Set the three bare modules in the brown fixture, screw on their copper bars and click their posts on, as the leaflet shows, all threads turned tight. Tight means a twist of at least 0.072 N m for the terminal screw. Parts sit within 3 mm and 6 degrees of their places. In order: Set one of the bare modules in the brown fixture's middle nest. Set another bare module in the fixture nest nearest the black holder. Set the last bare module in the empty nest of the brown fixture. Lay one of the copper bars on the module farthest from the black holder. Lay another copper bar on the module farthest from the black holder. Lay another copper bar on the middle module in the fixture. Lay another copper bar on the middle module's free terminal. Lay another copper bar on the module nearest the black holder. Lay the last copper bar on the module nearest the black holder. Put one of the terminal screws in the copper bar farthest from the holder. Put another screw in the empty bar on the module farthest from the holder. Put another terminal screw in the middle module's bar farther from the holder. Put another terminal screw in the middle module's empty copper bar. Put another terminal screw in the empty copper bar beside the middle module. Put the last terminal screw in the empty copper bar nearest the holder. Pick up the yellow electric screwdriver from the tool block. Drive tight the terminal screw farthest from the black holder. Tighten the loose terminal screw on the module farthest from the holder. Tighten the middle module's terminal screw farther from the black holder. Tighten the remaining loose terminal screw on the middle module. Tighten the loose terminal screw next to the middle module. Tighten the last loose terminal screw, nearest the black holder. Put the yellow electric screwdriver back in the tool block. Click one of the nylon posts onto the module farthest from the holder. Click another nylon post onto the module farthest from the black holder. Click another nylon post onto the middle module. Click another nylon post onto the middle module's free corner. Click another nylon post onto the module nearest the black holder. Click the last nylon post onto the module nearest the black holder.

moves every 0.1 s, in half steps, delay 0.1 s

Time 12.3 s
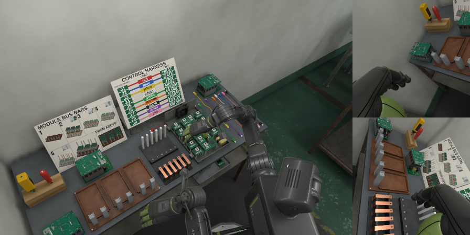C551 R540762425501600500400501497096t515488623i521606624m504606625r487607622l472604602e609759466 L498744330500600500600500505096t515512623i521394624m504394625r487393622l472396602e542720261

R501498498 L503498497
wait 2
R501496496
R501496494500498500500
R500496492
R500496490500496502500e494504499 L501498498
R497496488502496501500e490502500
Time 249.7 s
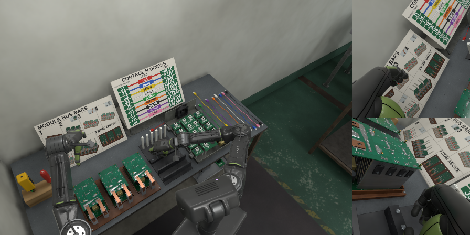C551 R492823440482598503403482517009t518530606i518564608m506543574r490540566l479539560e597758434 L412740397500600500508500400096t515522618i521385619m504385620r487384616l472387596e434716305

hold
R500504498
R498512500
R498518500500502500500
R498518500
R500516498
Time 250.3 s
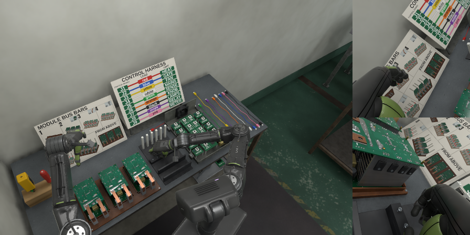C551 R491826440482598503403482517009t518530606i518564608m506543574r490540566l479539560e596759435 L412740397500600500508500400096t515522618i521385619m504385620r487384616l472387596e434716305

R500514498
hold
hold
Rt499505500i500495500
hold
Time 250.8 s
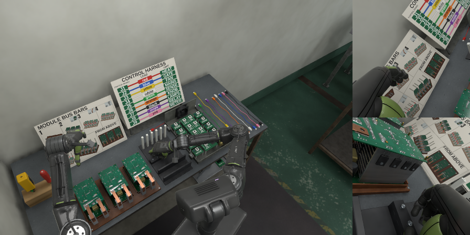C551 R491829440482598503403482517009t518530606i518564608m506543574r490540566l479539560e595761435 L412740397500600500508500400096t515522618i521385619m504385620r487384616l472387596e434716305

Rt500504500i501495500
Ri501495500
Rt500501500i500495500
Rt500501500i500495500
Rt500503500i500495500
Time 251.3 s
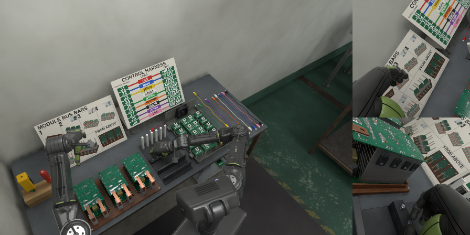C551 R491829440482598503403482517000t517535606i519556608m506543574r490540566l479539560e595761435 L412740396500600500508500400096t515522618i521385619m504385620r487384616l472387596e434716305

Rt500503500i500499500
Rt500501499i500498498r500500499
Rt501502498i501496497m500500497r500500497l501500497
hold
Rt501504498m500500497r500500497
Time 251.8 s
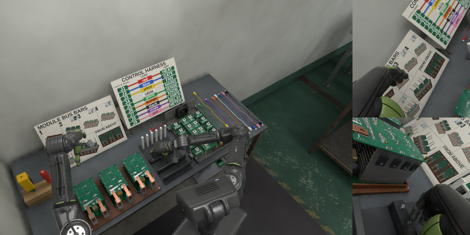C551 R491829440482598503403482517000t517535606i519554607m506543573r490540565l479539558e595761435 L412740396500600500508500400096t515522618i521385619m504385620r487384616l472387596e434716305

Rm500500497r500500497l501500497
Rt500503499i500498500m500500497r500500497
Rm500500497l500501498
Rr500501499
R501492498
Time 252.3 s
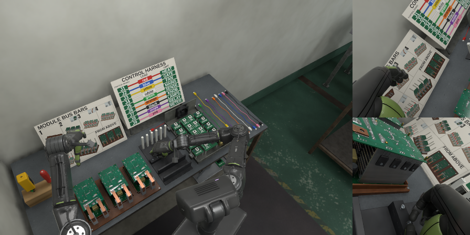C551 R491829440482598503403482517000t517535606i519554608m507543568r490540561l479540554e595761435 L412740396500600500508500400096t515522618i521385619m504385620r487384616l472387596e434716305

R501486498r500502499e499488502
R501480496
R499472496
R499458496
R498444490
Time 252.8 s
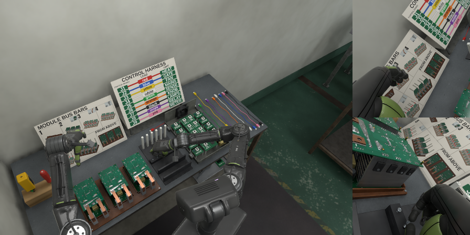C551 R491824440482598503403482517000t517536606i519554608m507543568r490542560l479540554e596758435 L412740397500600500508500400096t515522618i521385619m504385620r487384616l472387596e434717305

R494436466
R488434439
R484438424
R480446414
R470460410500498498500t500503499i500497499
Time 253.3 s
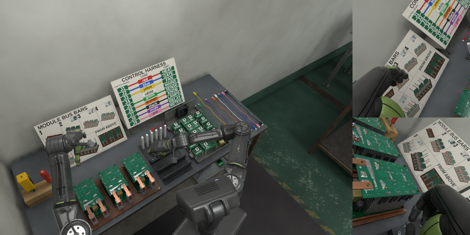C551 R488808427482598503403482517000t517536606i519554608m507543568r490542560l479540554e596755435 L412740396500600500508500400096t515522618i521385619m504385620r487384616l472387596e434716305

R462472410i501497498e434500518
R454486412t501504498i501496498m500501499e415504516
R448494412r499500499l500501499e407510514
R449502417t500503498e403516507
R455506433e414516500
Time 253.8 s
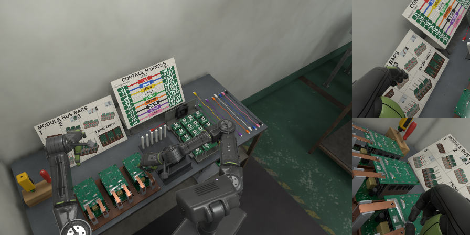C551 R477803404483598503403483517000t518536606i519554608m507544567r490542560l479540554e577756439 L412740397500600500508500400096t515522618i521385619m504385620r487384616l472387596e434716305

R468510454t500503499m500500501r500500501l500500501
R480510476i500497499
R491508490
hold
hold
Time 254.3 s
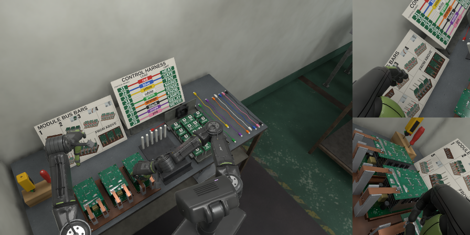C551 R470806396483598503403483517000t518536607i519554609m507544568r490542560l478541555e563760438 L412740396500600500508500400096t515522618i521385619m504385620r487384616l472387596e434717305

hold
hold
hold
R497498503496500501500
R494498510494500499500
R489498515489500498500
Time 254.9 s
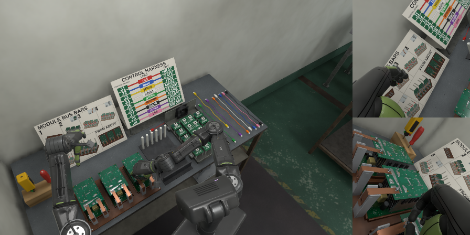C551 R469806397483599501403483517000t518536607i519554609m507544568r490542560l478541555e564760439 L412740396500600500508500400096t515522618i521385619m504385620r487384616l472387596e434717305

R487498515487500497500
R491500513
R496500507496500501500
R498500500
hold
